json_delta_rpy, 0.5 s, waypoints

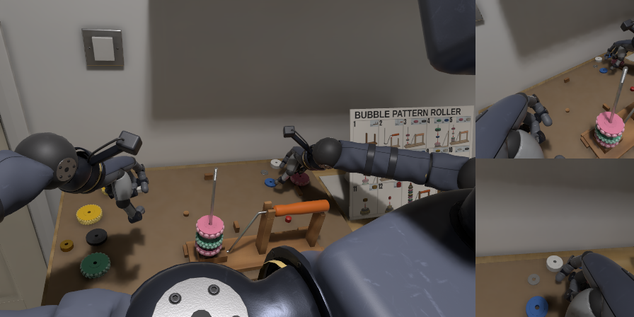R 655 -182 54, 25 38 -89, 83 -56 0, 44, tips 15 6 121, 15 87 122, 6 44 74, -10 41 66, -21 40 59. L 442 221 211, -12 -44 -89, -96 26 0, 26, tips 17 -18 107, 16 -76 108, 6 -43 74, -10 -40 66, -21 -39 60. Base. Camera -45 266 670, 74 -33 -58, -33 -94 11

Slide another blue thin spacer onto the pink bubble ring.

{"right": {"position": {"x": 4.5, "y": 8.0, "z": -17.8}, "rotation": {"roll": -0.1, "pitch": -0.1, "yaw": 0.0}, "grip": 0.32, "thumb": {"thumb_x": 1.1, "thumb_y": 10.3, "thumb_z": -9.4}, "index": {"index_x": 0.1, "index_y": -7.7, "index_z": -6.4}, "middle": {"middle_x": 0.0, "middle_y": 0.0, "middle_z": 0.1}, "ring": {"ring_x": 0.0, "ring_y": -0.1, "ring_z": -0.7}, "little": {"little_x": -0.6, "little_y": 0.1, "little_z": -0.1}}, "left": {"position": {"x": -0.1, "y": 0.1, "z": -0.1}, "grip": 0.28, "thumb": {"thumb_x": 0.0, "thumb_y": -0.1, "thumb_z": 0.0}, "index": {"index_x": -0.7, "index_y": -0.6, "index_z": 0.4}, "middle": {"middle_x": 0.0, "middle_y": 0.0, "middle_z": 0.1}, "ring": {"ring_x": 0.0, "ring_y": 0.0, "ring_z": 0.1}, "little": {"little_x": -0.5, "little_y": 0.0, "little_z": -0.6}}, "base": {"forward": 0.1, "left": 0.0, "turn_left": 0.0}}
